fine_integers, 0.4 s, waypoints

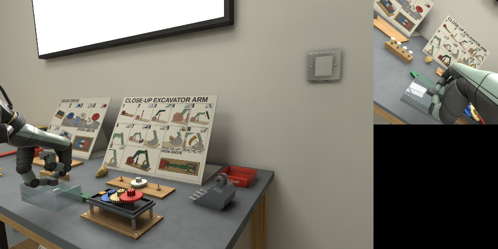R 315 477 67, 7 0 -100, 99 14 7, 2, tips 22 39 129, 25 67 131, 8 55 75, -13 52 67. Base. Camera 117 -130 280, 76 64 -14, 64 -77 -3
31543,47676,6669,20245,23373,711,230,2206,3948,12876,2500,6720,13113,794,5457,7531,-1341,5189,6712,0,0,0

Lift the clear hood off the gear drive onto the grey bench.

31671,47522,4669,20160,23531,793,0,2389,4847,12478,2647,5732,12526,797,5362,7612,-1337,5096,6795,47,0,0
